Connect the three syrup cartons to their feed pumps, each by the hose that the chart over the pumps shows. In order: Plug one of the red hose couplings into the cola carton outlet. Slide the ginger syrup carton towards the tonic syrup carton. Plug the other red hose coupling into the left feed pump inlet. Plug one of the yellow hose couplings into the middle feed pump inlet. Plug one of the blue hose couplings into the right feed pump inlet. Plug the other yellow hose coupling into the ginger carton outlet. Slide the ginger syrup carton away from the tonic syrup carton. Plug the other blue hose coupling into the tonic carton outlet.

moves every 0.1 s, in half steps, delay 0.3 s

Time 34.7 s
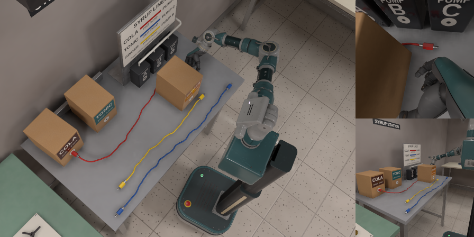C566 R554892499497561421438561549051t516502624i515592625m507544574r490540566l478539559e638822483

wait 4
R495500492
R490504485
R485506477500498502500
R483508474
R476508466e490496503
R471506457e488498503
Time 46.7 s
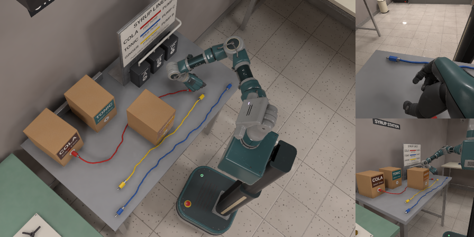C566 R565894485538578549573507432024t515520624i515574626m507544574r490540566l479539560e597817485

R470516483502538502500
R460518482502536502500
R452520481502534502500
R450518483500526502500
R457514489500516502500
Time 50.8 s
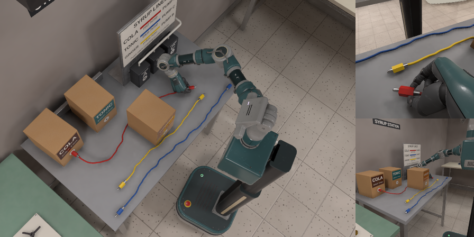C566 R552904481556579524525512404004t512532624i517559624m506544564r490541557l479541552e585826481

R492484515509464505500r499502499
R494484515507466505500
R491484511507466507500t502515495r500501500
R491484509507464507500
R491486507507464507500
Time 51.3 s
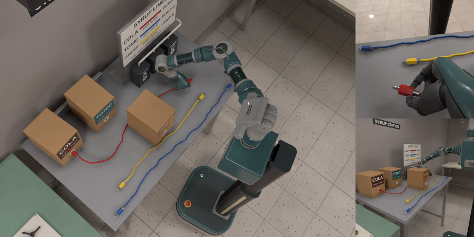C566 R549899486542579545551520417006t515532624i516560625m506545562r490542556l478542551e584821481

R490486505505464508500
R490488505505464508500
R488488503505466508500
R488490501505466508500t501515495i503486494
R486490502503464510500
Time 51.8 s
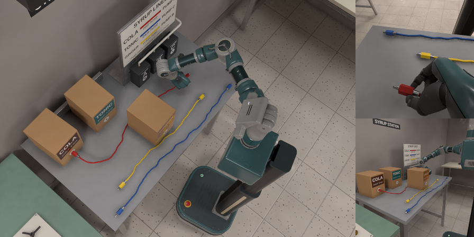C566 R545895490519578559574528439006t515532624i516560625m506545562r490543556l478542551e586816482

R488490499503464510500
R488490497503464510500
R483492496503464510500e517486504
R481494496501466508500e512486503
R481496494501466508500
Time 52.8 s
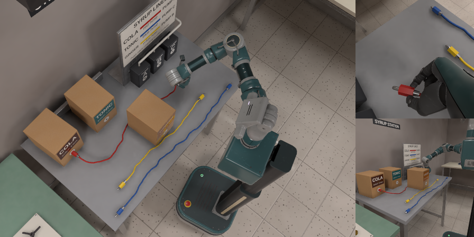C566 R534891491464573558589545499006t514531624i517559624m506545562r490543556l478542551e595810485

R472504485497464508500
R470506485497466508500
R468506483497466510500
R464508482497464508500
R462512480495464509500t503517494i501486495e506500501
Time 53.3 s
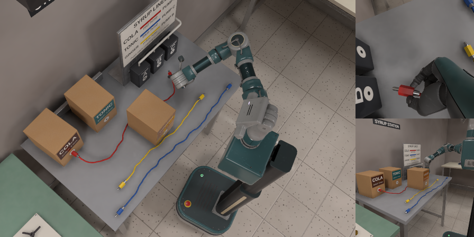C566 R526892487441570540581552527005t513532624i517559624m506545562r490543556l478542551e600810486

R459514478495464509500t503515495i501487496e500504500
R457514479495464509500t504517495i502485495e494506499
R451518479495466507500t504520493i503481493
R450522483495468507500t505523492i504478491
R457518497496480504500t506527489i504475489
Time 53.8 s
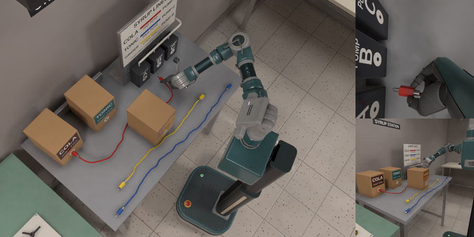C566 R515895482426566515563560549005t512532624i516560624m506545562r490543556l478542551e601811486

R473510509498492502500t506530487i499473486
R487504506t509526489i495477488
R498500500t510519494i500481492m500500499r500500499
Rt511515496i501486495
hold
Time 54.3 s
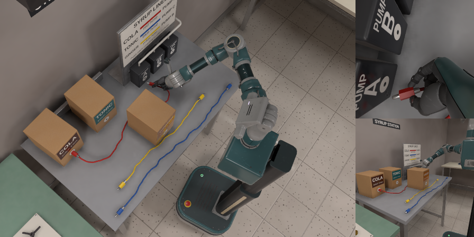C566 R503900480422562495548565559002t506535623i518558625m506545562r490543556l478542551e596813485

Ri502485495m500500501
Rt508517495
hold
hold
hold
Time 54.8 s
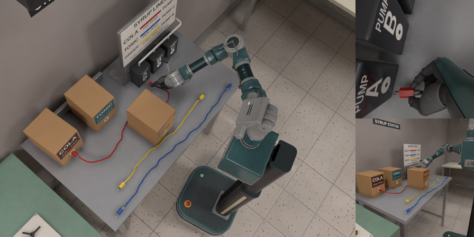C566 R503900480422562495548565559004t510533624i517559625m506545562r490543555l478542550e596813485

hold
hold
hold
hold
hold
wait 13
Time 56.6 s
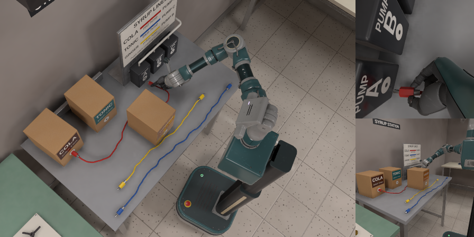C566 R503900480422562495548565559004t511533624i516560625m506545562r490543555l478542550e596813485

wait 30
R500496498502514500500
R498496496502526500500
R497496494500530502500
R498496496500528502500
R500498496502518500500
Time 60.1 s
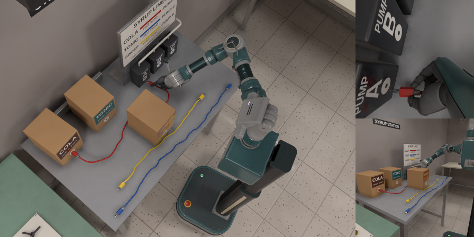C566 R503900480422562501552564556005t511533624i515560625m506545562r490543555l478542550e594814484

R500498496
hold
hold
R496498498
R492498499
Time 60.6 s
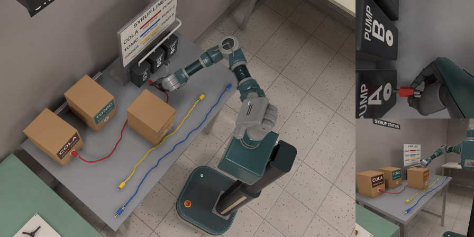C566 R502899480423562514560564547005t511533624i515560625m506545562r490543555l478542550e590815483

R490498501
R490498505
R491498507e494492499
R490498505
R490496505500498500500
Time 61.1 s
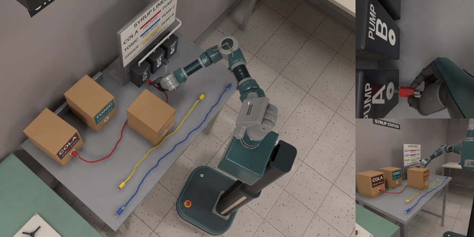C566 R500899482423562514560564548005t511533624i515560625m506545562r490543555l478542550e589815483

R492498505
R489494505t505519494i503481493r500500501
R485494506500500500500t506522492i504478491
R484496504t507525491i505475489
Rt508528489i506472487
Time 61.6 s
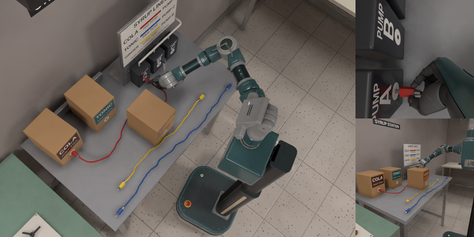C566 R498899483423562512560564548004t511533624i515561626m506545562r490543555l478542550e588814483

Rt508531487i506469485
Rt509533484i507466482
R492494499t510538480i509461477
R484488498t511545473i510455470
R476482499t512546471i511454468
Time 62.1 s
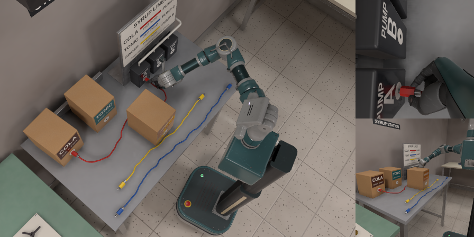C566 R497899484423563512560564548003t510535623i516561626m506545563r490543556l478542551e587814482

R470484501t512544472i511451467
R471488507t512540474i512448467
R475492511
R479494514t512533478i513442466r500500499
hold
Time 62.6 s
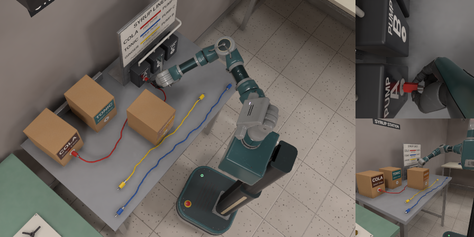C566 R494897483424564512561564547000t509546620i514571626m506545563r490543557l478542551e584814481

hold
hold
hold
R492496503
R500498500502498504500t512529480i512442469
R504502502t510518490i510451479m500499503r500499502l500499501
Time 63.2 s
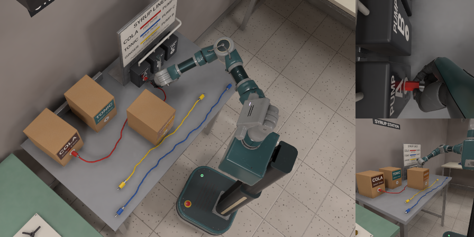C566 R493897484424564512561564547000t508549618i514574626m506545563r490543556l478542550e583814481

R508506503t507493502i504477495m500499506r500498506l501499503
R508506503t506475505i501498499m500498508l501498507
Rt506475504i500505499m500500504r500499508l500499505
Rt503479503i500508500m500500502r500500507
Rt500492501i500505500m500500502r500500506l500500502
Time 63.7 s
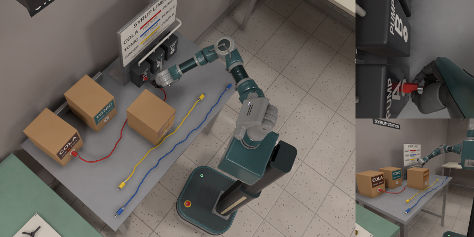C566 R494898484423563512560564547001t511540621i515568626m506544567r490541559l478541553e585814482

Rt500499500i500501500m500500504
Ri500499500
Rt500501500l501500501
hold
hold
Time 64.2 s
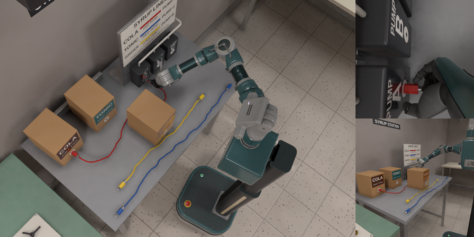C566 R494898485423562512559565548025t515519625i515575625m506543573r490540568l478540558e585814482

R504500496r500500499
Rl500499501
hold
Rr499500499
hold
R506490497
R516474496l500501500
R531456493502506498500
